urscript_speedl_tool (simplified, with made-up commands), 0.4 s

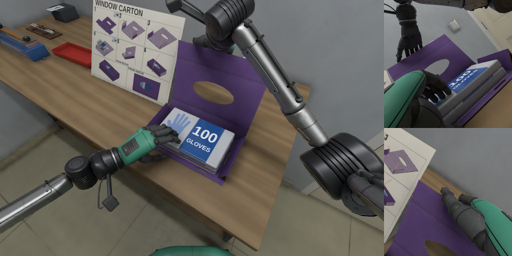R 31 286 451, -25 96 12, 31 -4 95, 0, tips 65 95 79, 23 80 105, 4 85 111, -13 79 106, -32 68 91. L -66 441 281, 60 69 40, -58 72 -38, 51, tips 15 -15 124, 21 -81 125, 4 -81 125, -13 -81 122, -27 -83 109. Base. Head 0 44. Camera 476, 0 78 63, 100 0 0

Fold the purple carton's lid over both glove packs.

right: speedl(in_tool([0.054, -0.213, -0.028, 0.46, 0.02, 0.00]), a=5)
right: rq_move(255)
right: set_thumb([0.000, 0.002, 0.001])
right: set_index([0.000, 0.000, 0.000])
right: set_middle([0.000, 0.000, 0.000])
right: set_ring([0.000, 0.000, 0.000])
right: set_little([0.000, 0.000, 0.000])
left: speedl(in_tool([0.000, 0.000, 0.000, 0.00, 0.00, 0.00]), a=5)
left: rq_move(87)
left: set_thumb([0.000, 0.005, 0.000])
left: set_index([0.000, 0.000, 0.000])
left: set_middle([0.000, 0.000, 0.000])
left: set_ring([0.000, 0.000, 0.000])
left: set_little([0.000, 0.000, 0.000])
set_base([0.000, 0.000, 0.000])
set_head([0.00, 0.00])
